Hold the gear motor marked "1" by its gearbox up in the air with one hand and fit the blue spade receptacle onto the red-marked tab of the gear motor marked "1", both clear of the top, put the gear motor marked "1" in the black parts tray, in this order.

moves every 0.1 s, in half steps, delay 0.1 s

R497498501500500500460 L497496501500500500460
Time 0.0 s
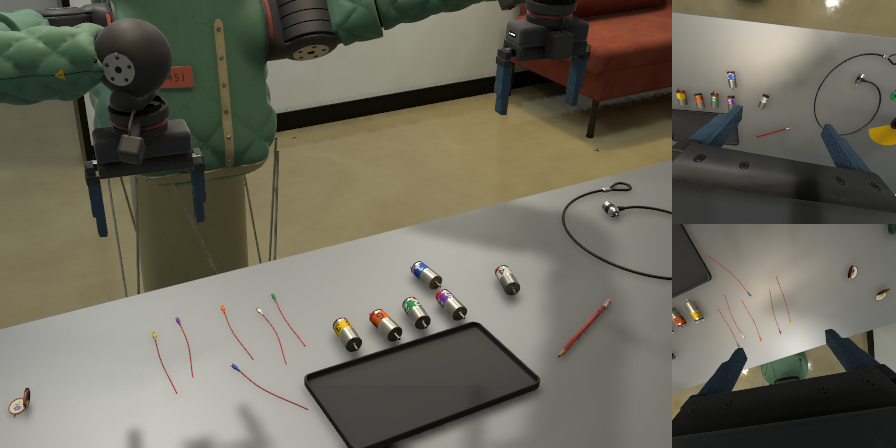C529 R444625471500600500405500468110e322587502 L578608533500600500595500532110e615571653

R505504498500498500460 L488506496502498501460
R517516493498494499460 L474522489504496502460
R531532486498488499460 L457542479505494503460
R541544480498484499460 L444558468509494504466
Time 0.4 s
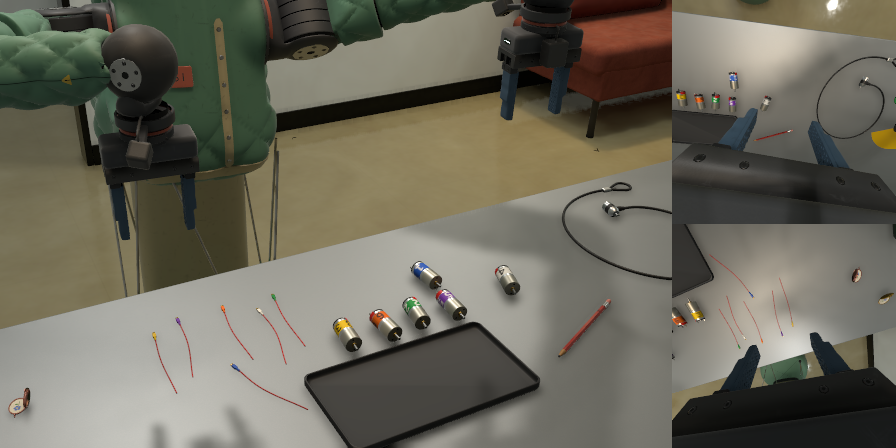C529 R448628470500600499407500464051e326589501 L574613530499600502594500534064e615571649

R546550478496484498463 L436566464511492505500e484492420
R546552478497484496500 L435568465511492505500e481490421
R543552481497482496500 L433566469509492504500
R544554484496482498500 L434570467509490504500
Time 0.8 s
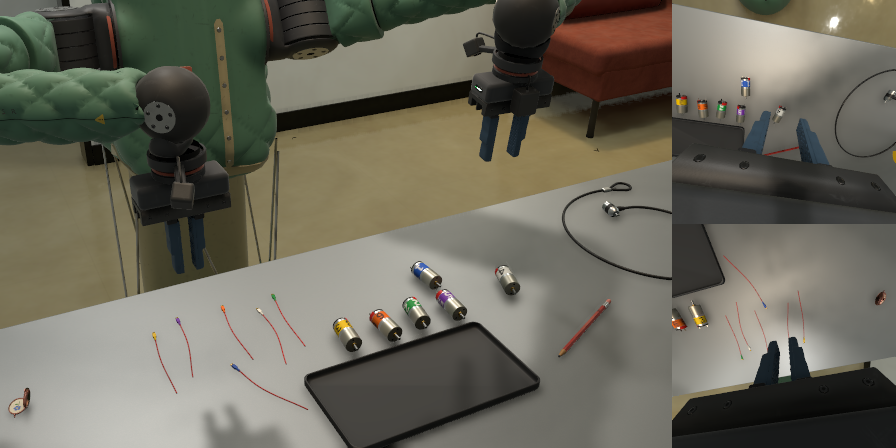C529 R459641464502600498413500451014e335594497 L559630521495599511592500540038e612569634

R539556484495482497500e546528485 L440570468509490504500
R538560486495482497500 L442574469511492505500
R532564485496482498500 L443578472511492505500e477518417
R529568487497482496500 L444580472511492505500e476522419
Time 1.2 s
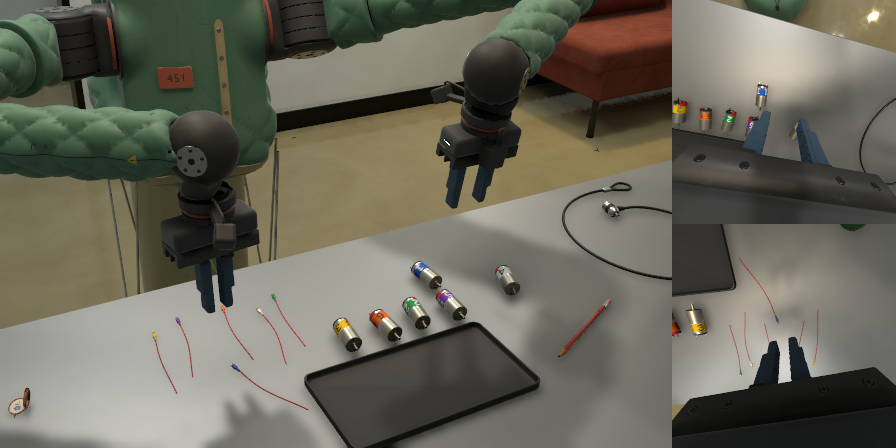C529 R467655461503600496420500440014e342600494 L547646515490598519589500546038e608572620

R521564490497484496500 L452578476509492504500e478526427
R512556495496488498500 L464568482505494503500e483530440
R507544499498492499500 L476556490504496502500e487528454
R504534502 L487544496
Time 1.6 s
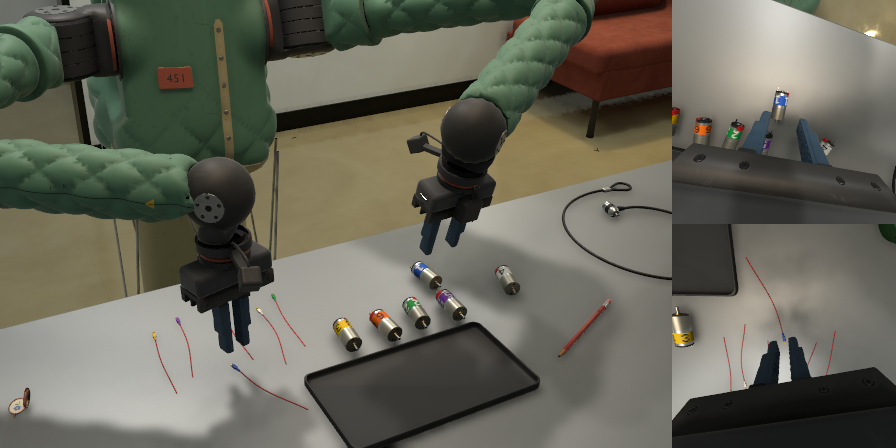C529 R470666459504600495425500434014e345606493 L541661511487596523587500550038e605576609

R499518502 L494526499
hold
R497498501
hold
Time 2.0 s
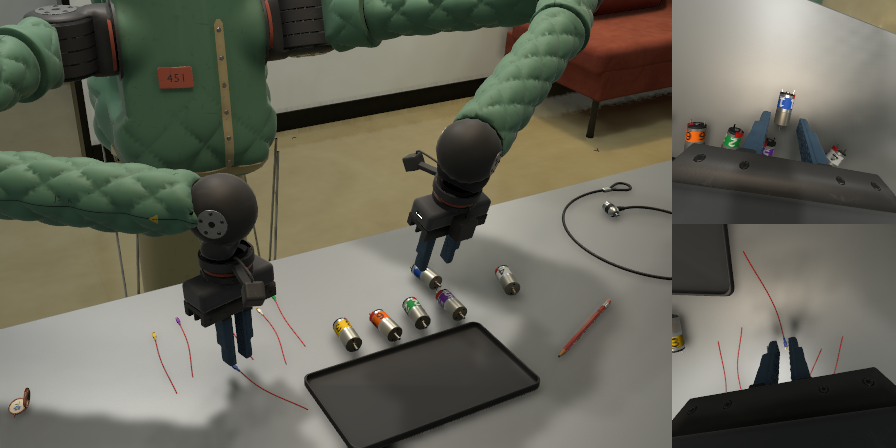C529 R470668459504600495425500434014e345607493 L541663511487597523587500550038e605578608

hold
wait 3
R496494503 L496494503
hold
hold
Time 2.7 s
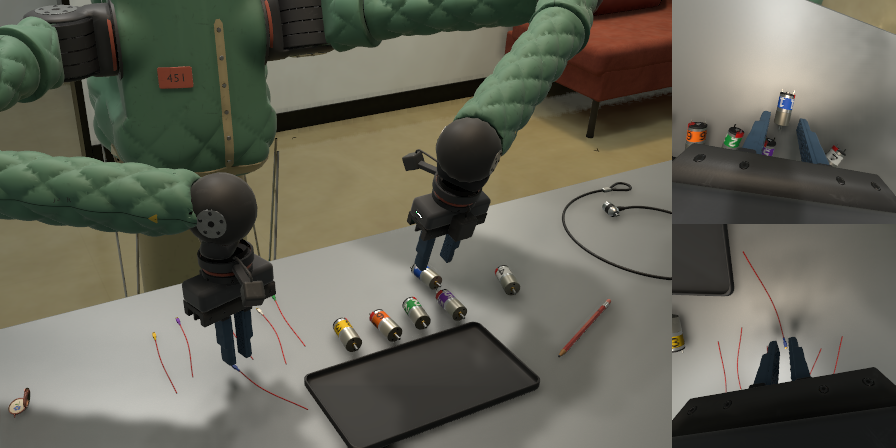C529 R470668460504600495425500434014e344607493 L540663511487597523587500550038e605578608

hold
R500508500 L497516501
R500518500 L497532501500498500500
R500522500 L499538502
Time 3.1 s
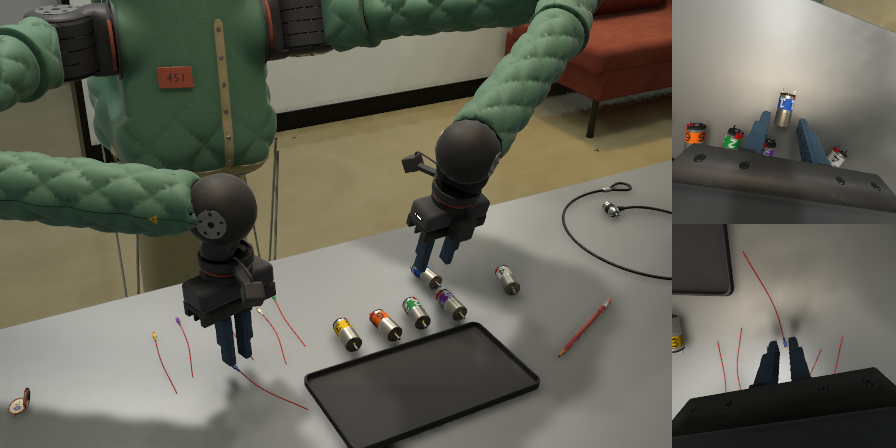C529 R470670459504600495425500434014e345608493 L540666511487597523587500550038e605580607

R500516500 L499530502e495518482
R497508501498500499500 L497520501e495510484
R496504503 L496512503
hold
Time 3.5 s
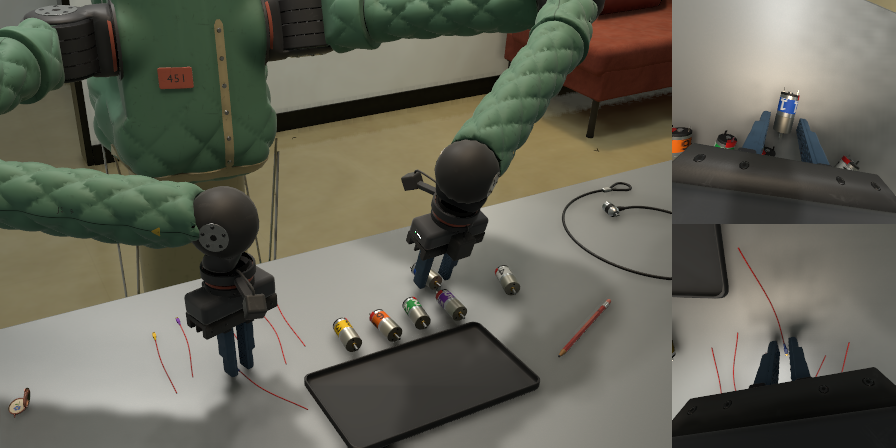C529 R470673459505600494425500434014e345610493 L541672511487597523586500550038e605581606

hold
R498498499500500500486 L497498501500500500462
hold
L497496501
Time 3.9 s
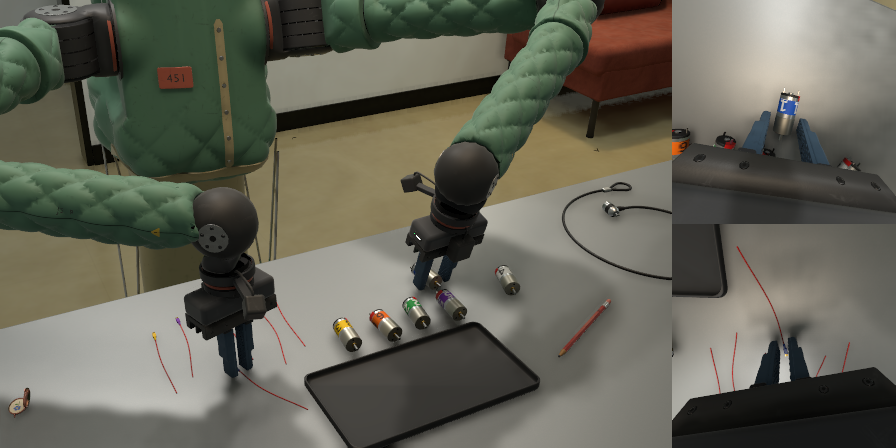C529 R470673459505600495425500434004e345610493 L540672511487597523586500550024e605582606

hold
hold
hold
R499476502 L497478501500498500500
R501456503501502498500 L496460500503492499500
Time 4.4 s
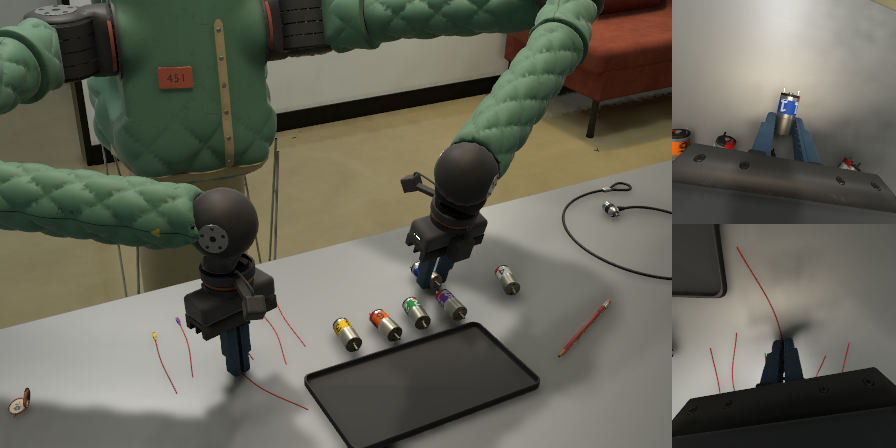C529 R470671459505600494425500434004e345609493 L540670511486596523586500551024e605581607

R504452502500510491500e500490500 L494450499507480499500e493496487
R504464502500520482500e490500502 L492454498510470498500e489486486
R507468499500524478500 L491456496512464499500e485480481
R507470499500524478500 L488458492512464499500
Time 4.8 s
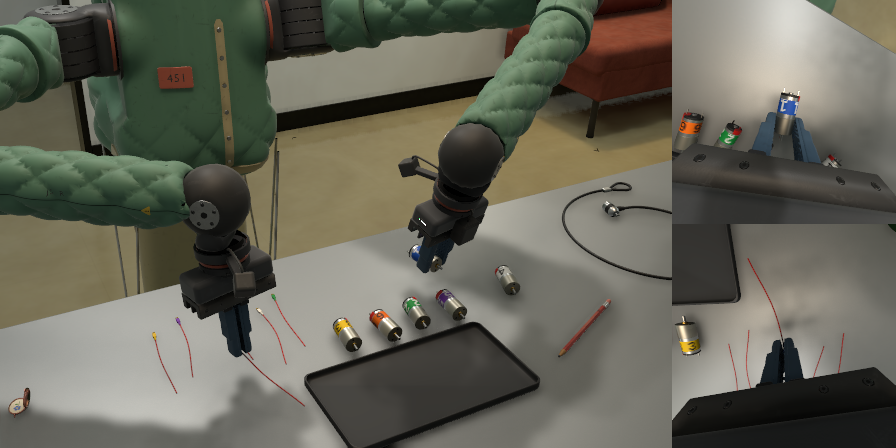C529 R472663459516598493417510445004e341607494 L539661510482595526572495569024e604577607

R509472500502526479500 L488460492512464499500
R509472500502526479500 L487460491512466499500
R509470500500524478500 L486462488512466499500
R509468500500524478500 L482462487512464499500e482486473
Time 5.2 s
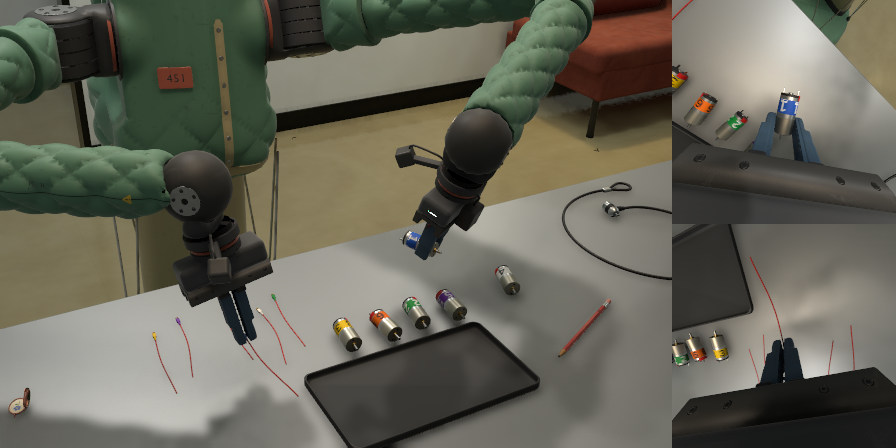C529 R474658459529595490411523461004e336609495 L536653508475593529553488584024e602574605

R512470499500524478500 L479464483512464499500e480486472
R513470500500526478500 L478466482512464499500e479488470
R513472500500526478500 L478470480512464499500e479492470
R514470498499524479500 L478470478512464499500
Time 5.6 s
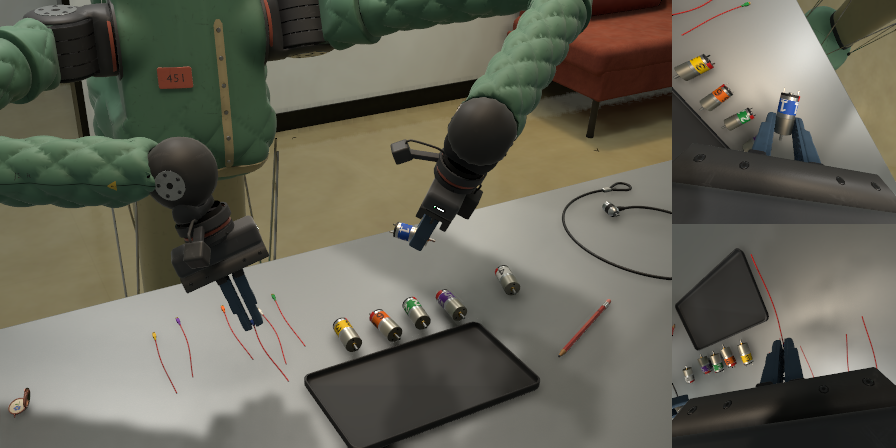C529 R477652458540590484410536476004e332610496 L533648504469591529532481593024e599570602

R513472500499524479500 L476474477512464499500
R515472501500526478500 L476474477512464499500
R516472499500526478500 L474478476512464499500e485510468
R518470500500524478500 L473478473512464499500e488524465
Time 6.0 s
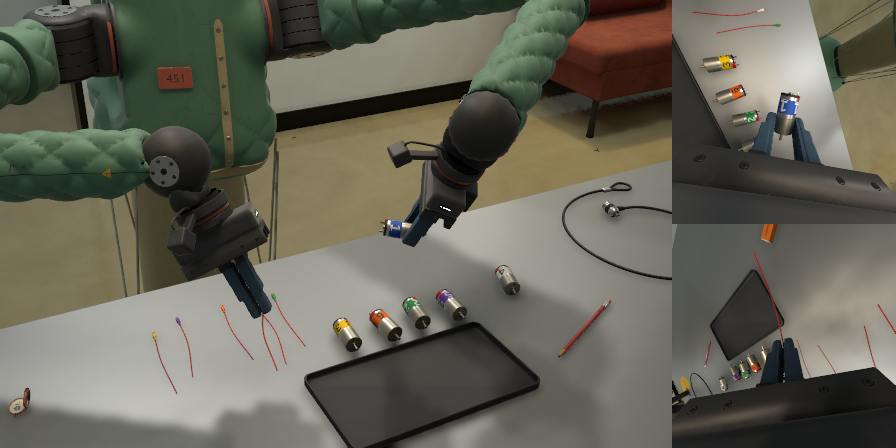C529 R480647458550583476413549493004e330612497 L528643499463588528506472596024e596568599

R518472500500524478500 L474482471512464499500
R520476501500526478500e505510498 L473484473512464499500
R519476503500526478500 L471484472509464500500
R519474503500526478500 L472484471510464498500
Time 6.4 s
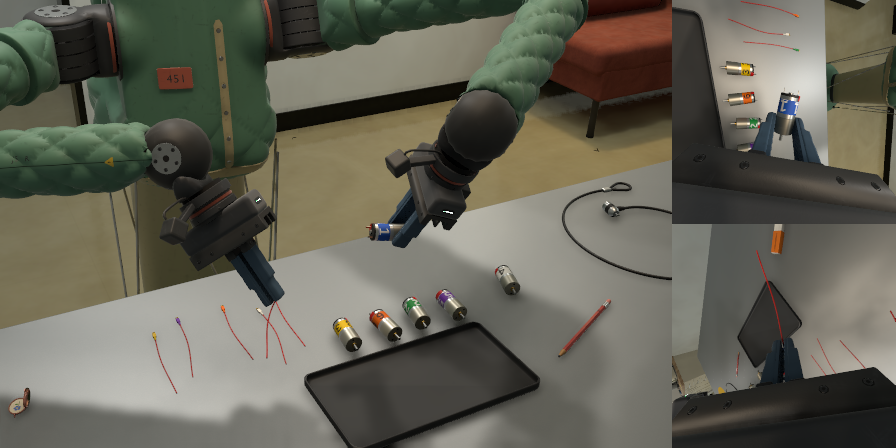C529 R485642458557575466422562508004e329613497 L522640492456586525481464592024e594569595

R521476504500524478500 L472486471512464499500e484512465
R522478504500524478500 L472488471512464499500e488526465
R521480506499526479500 L472492471512464499500
R522482509499526479500 L472492471512462499500
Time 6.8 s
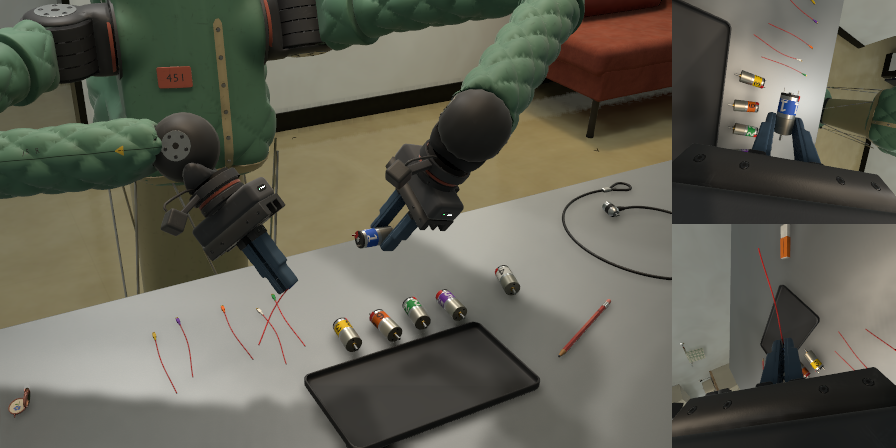C529 R489638458561566456436573521004e331616497 L517639486451585520458457580024e592570591

R522482509500526478500 L470490470512464499500
R520484510500526478500 L472492471509464500500
R517488511498522481500 L476494472509468500500
R516490512499518484500 L480496477509472500500
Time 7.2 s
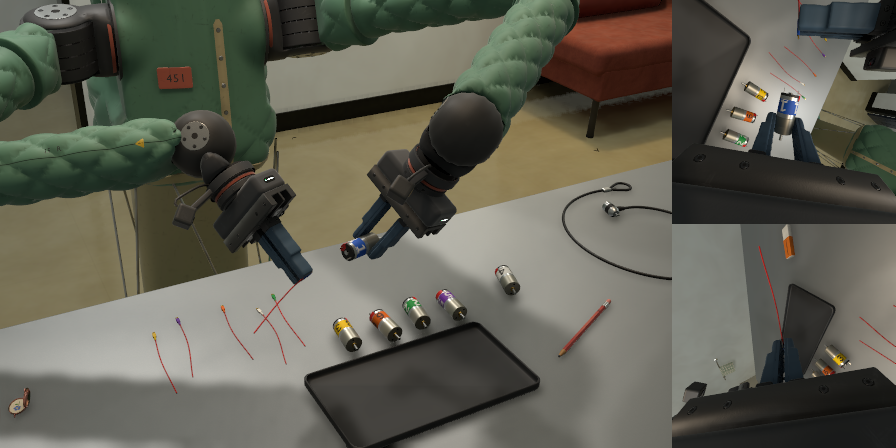C529 R493636460561557445452582531004e335622496 L511638479447584514440452563024e589568588

R516492512499514488500 L479496479505482498500
R513494513499508493500 L480496481503490499500e476502468
R508494511 L486494488
hold
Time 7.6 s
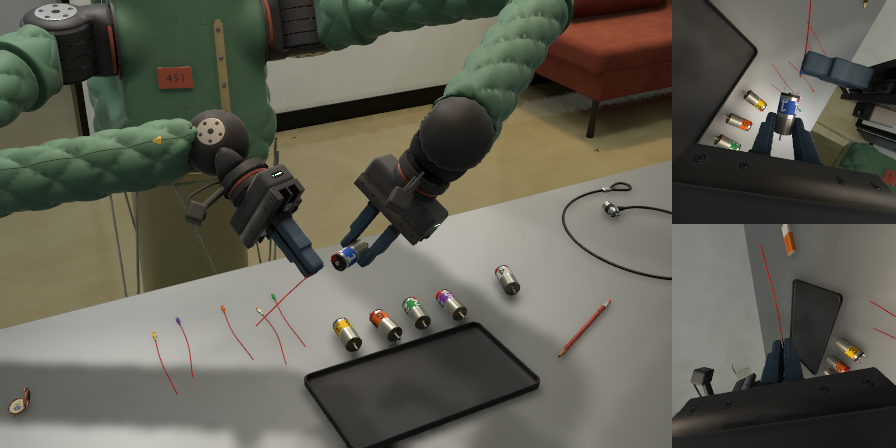C529 R496635462560553441459585534004e339625495 L508638475447584512434450556024e586566584

L499496502
hold
hold
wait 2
R499498506499502497500
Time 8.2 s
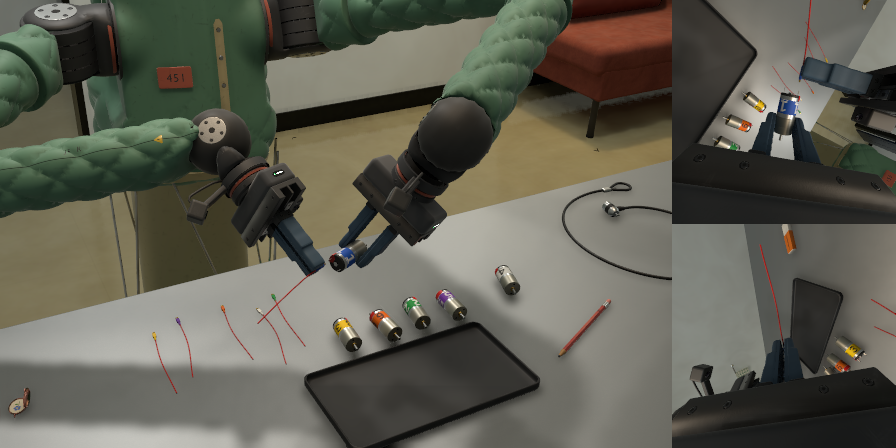C529 R496635462560553441459585534004e339625495 L508638475447584512434450556024e586566584

R501498512497504496500
R503498513496506498500e513506497
R502496510
R501496507498502499500
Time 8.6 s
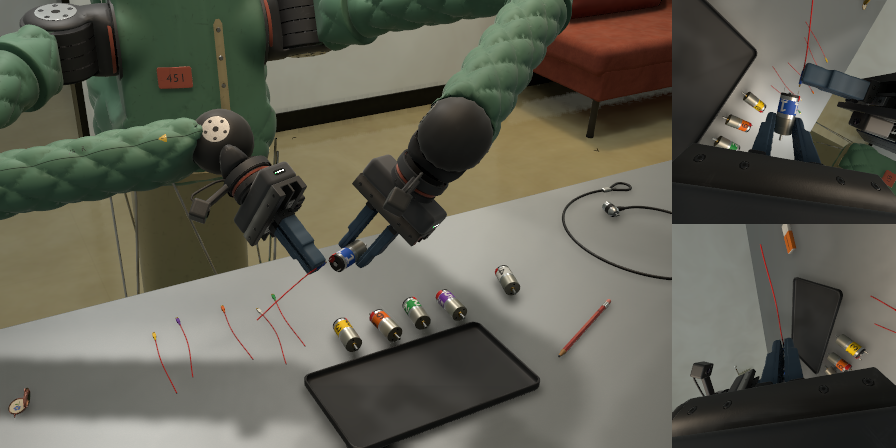C529 R497635464559551438461586534004e340625495 L508638475447584512434450556024e586567584

hold
hold
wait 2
R500498504
R502498505
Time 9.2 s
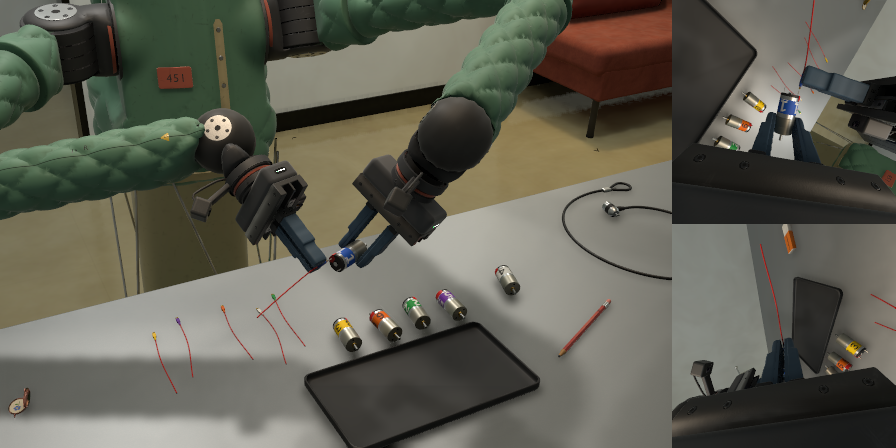C529 R497635464559551438462586534004e340626495 L508638475447584512434450556024e586567584

R502496505
R504496506502498501500
R504496509
R505498512
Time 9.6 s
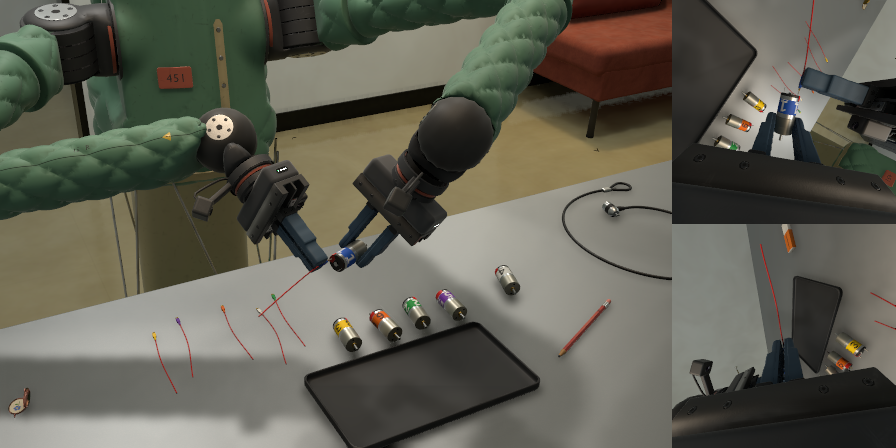C529 R498635465559552438461586534004e341626495 L508638475447584512434450556024e586567585

R507498513
R508496515
R510496516501498498500
R510496516
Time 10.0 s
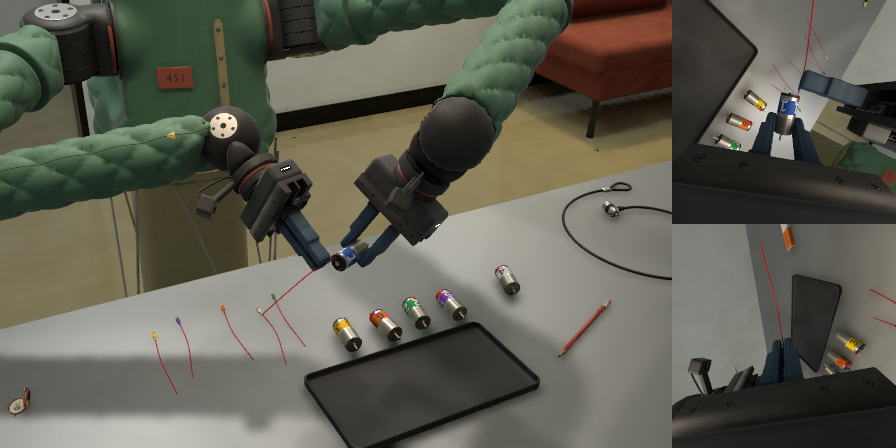C529 R498635466558552437461586534004e342626495 L509638476447584513434450556024e586566585

hold
R507496513
hold
hold
R501496507
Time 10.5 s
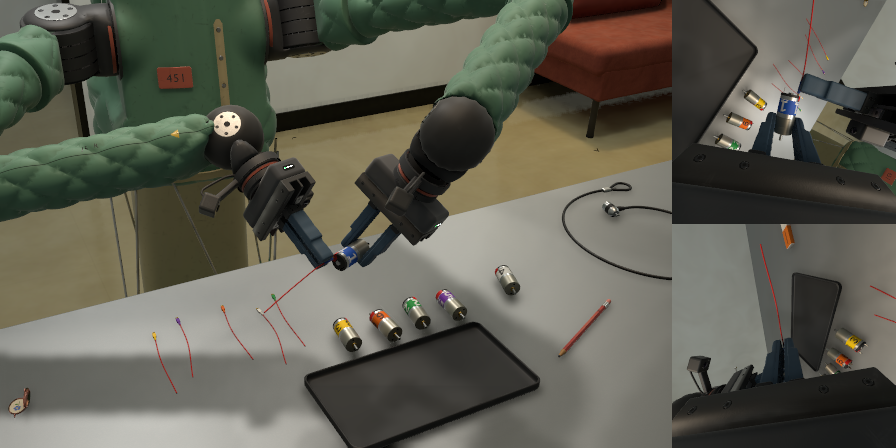C529 R499635466558551437461586534004e343626494 L509638476447584513434450556024e586566585

R497496501
R494498499
R493498496
hold
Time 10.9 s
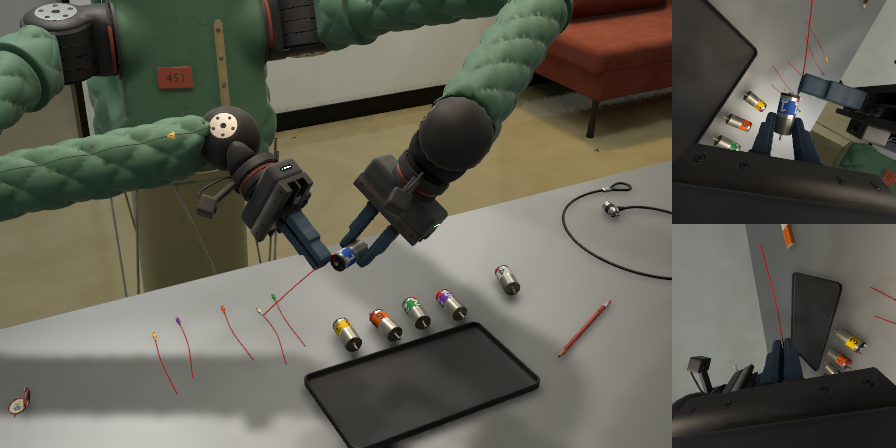C529 R498635466560551438461586534004e342627495 L508638475447584512434450556024e586567584

hold
hold
R499496502500500500514
hold
hold
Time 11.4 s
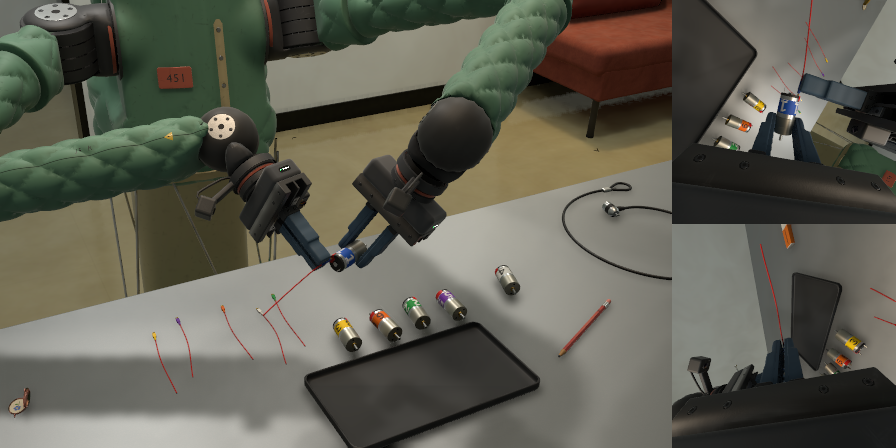C529 R498635466560551439461586534018e341627495 L508638475447584512434450556024e586567584

hold
hold
R483486516e490494502
R463472524e475484505 L501496503
R437460523504500504500e453472510 L517496511
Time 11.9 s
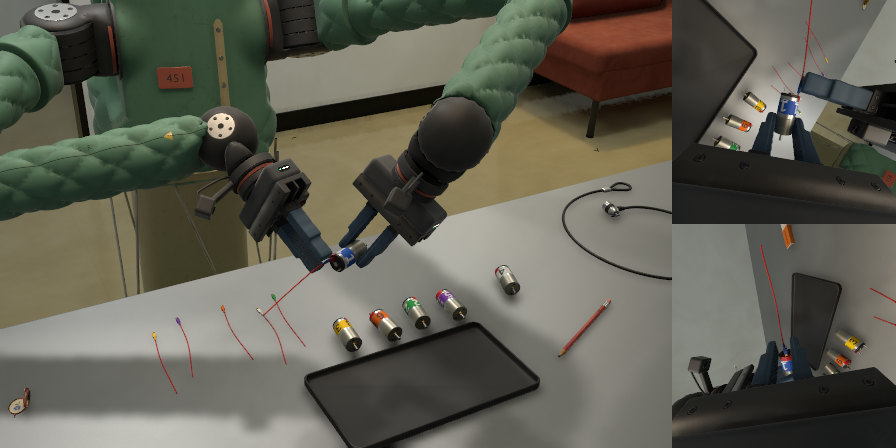C529 R496634467560551439461586534018e338625495 L508638475446584512434450556024e586567584

R420458512510500512500e442464514 L539498517498500499500
R413462490518500518500e441456515 L561506508492506494500
R413472473524500523500e453454514 L575512493486514488500
R417482456528500525500e465460512 L578520478482518487500
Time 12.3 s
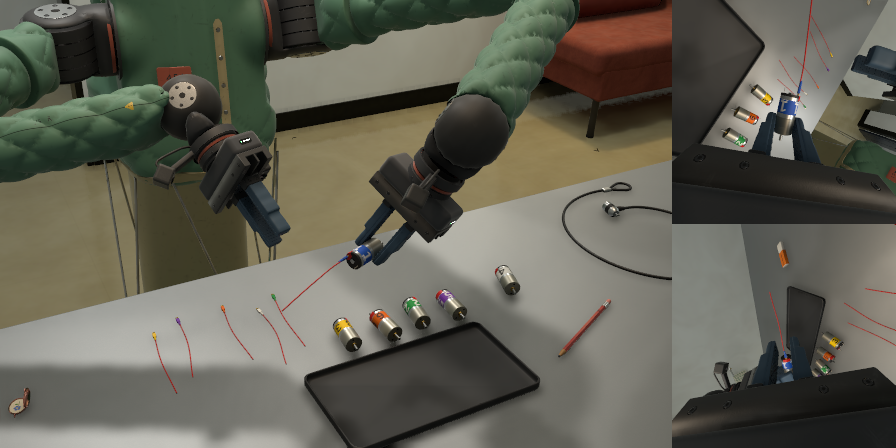C529 R480626467555562443454579541018e326615499 L517639476449586510434454560024e590568589

R419486447527500527500e476468508 L577526471479520483500
R426490443527500527500e488474505 L570532468478520482500e494510486
R428490442527500527500e497474501 L566534466478522482500e493520479
R435494446524500523500e505482498 L560542465478520482500e495536475
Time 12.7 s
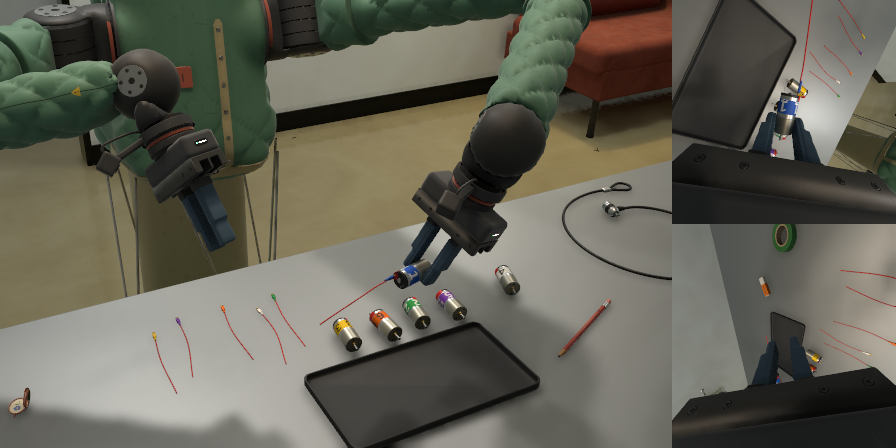C529 R464624456541581458441559555018e320608501 L533645470460592503440471575024e590569589

R446494451520500519500 L557548466478520482500e495536475
R461496463514502516500 L549556469477520484500e495534475
R472496475510502512500 L540562473478520485500e495536475
R486496488505500507500 L527564482482516487500
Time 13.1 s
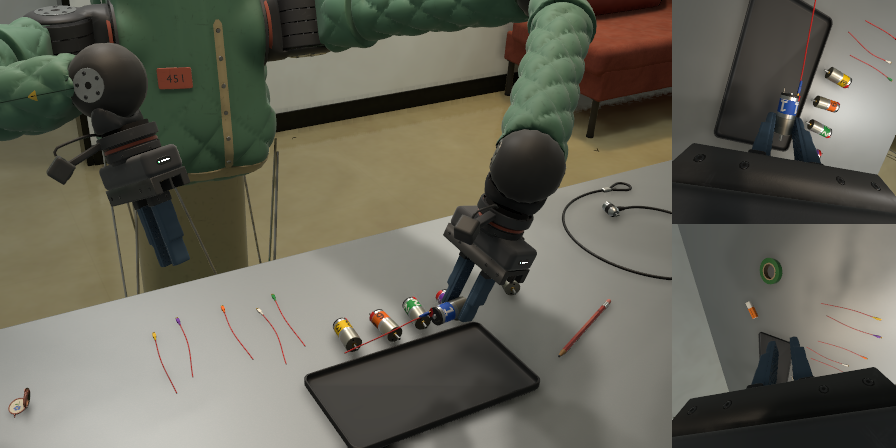C529 R453624446529591470434542562018e321605501 L545658462472596493451492587024e591575587

R495496497 L517556488487512489500
L507544495492506494500
L503536499
L499520502
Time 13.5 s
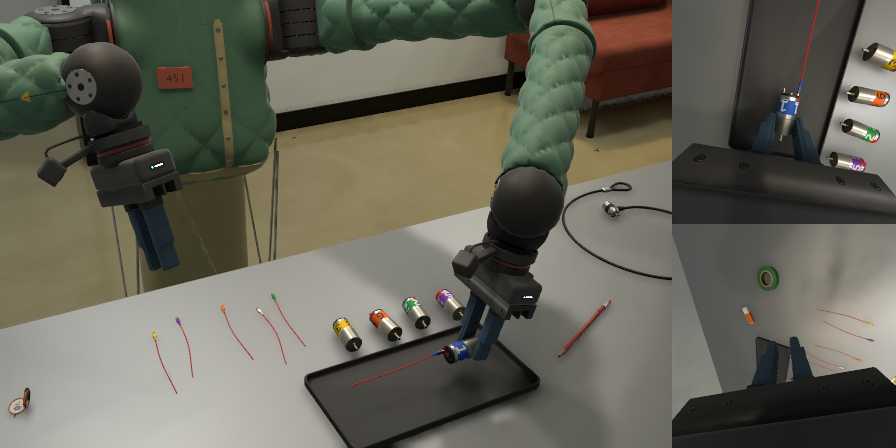C529 R453624445528591471433541562018e321604501 L548668460476597489456500590024e592579586

L499510502
L499504502
hold
hold
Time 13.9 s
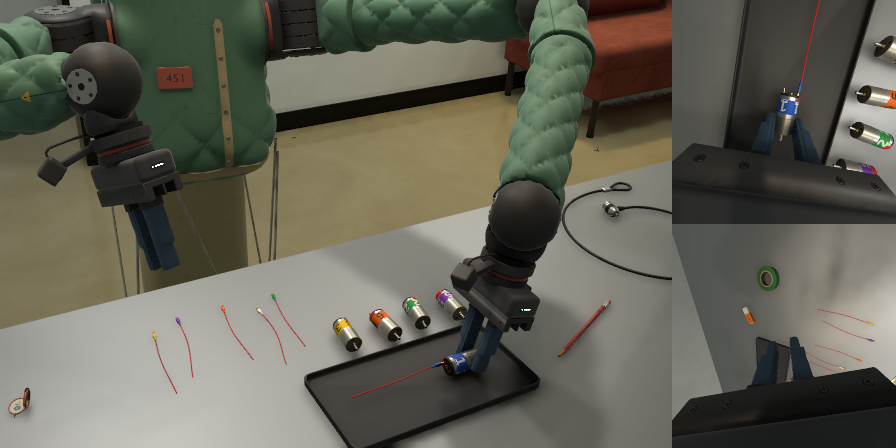C529 R453624445528591470433541562018e321604501 L548671460476597489456500590024e592581585

hold
L499496502500500500518
hold
hold
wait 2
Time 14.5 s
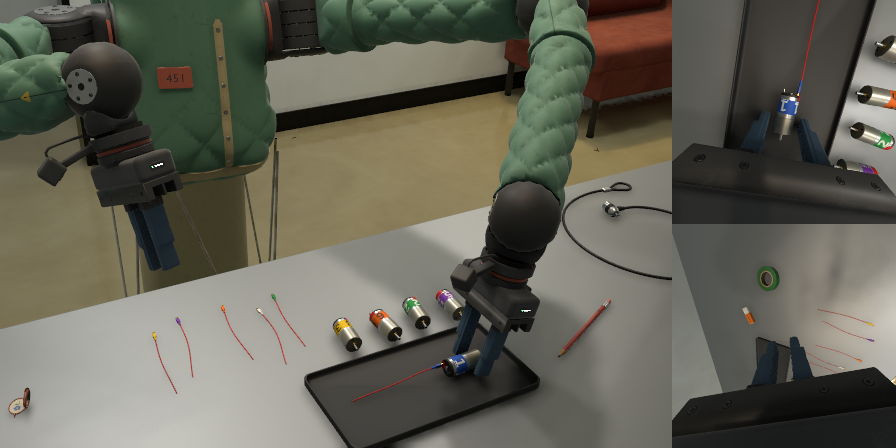C529 R453624445528591470433541562018e321604501 L548671460476597489456500590042e592581585

hold
L501488503e489504486
L501470503e490498488
L499446502e490488493
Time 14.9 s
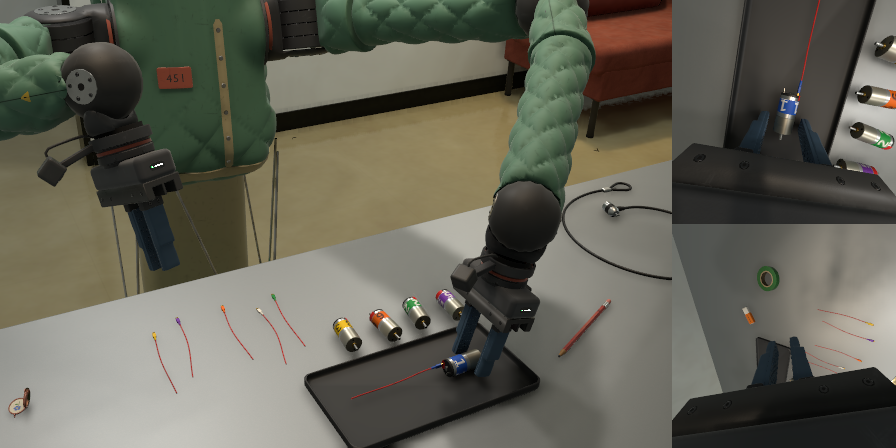C529 R453624445528591470433541562018e321604501 L548669460476596489456500590042e591579586

L498428504e491482496
L498422504e489480495
L499430502e488484492
L500442500
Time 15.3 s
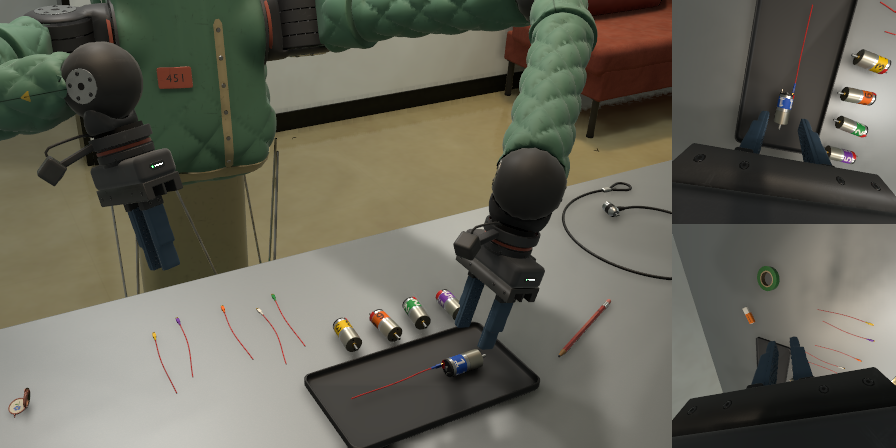C529 R453624445528591470433541562018e321604501 L548656460476596488456500590042e591573588

L499458502
L501472503
hold
hold
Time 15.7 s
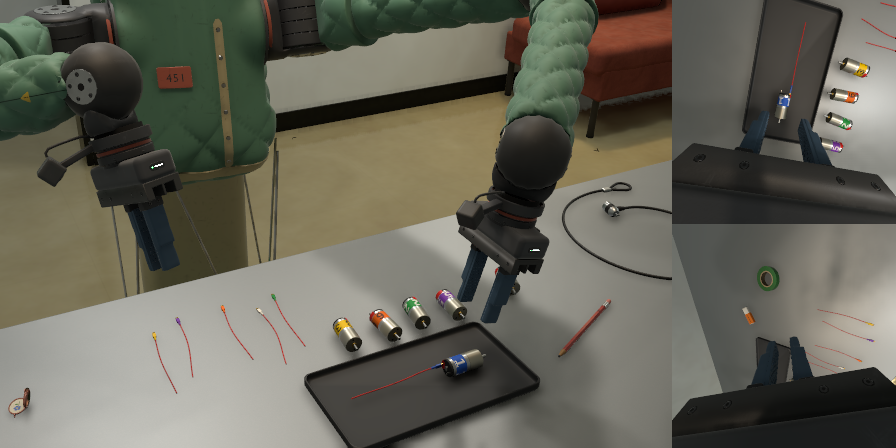C529 R453624445528591470433541562018e321604501 L548649460476597489456500590042e591570589

hold
hold
hold
hold
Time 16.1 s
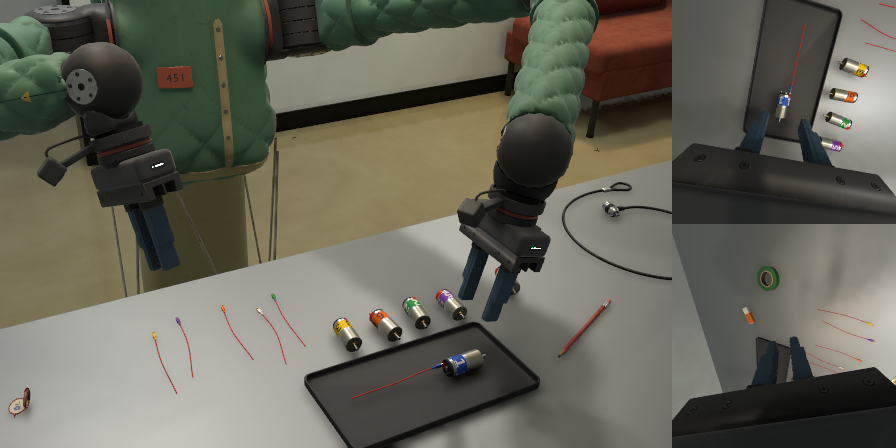C529 R453624445528591470433541562018e321604501 L548649460476597489456500590042e591570589

hold
hold
hold
hold
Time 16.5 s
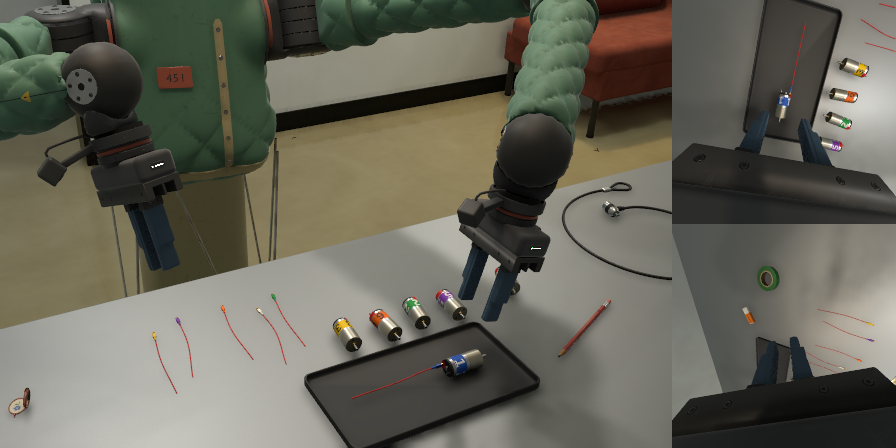C529 R453624445528591470433541562018e321604501 L548649460476597489456500590042e591571589

done
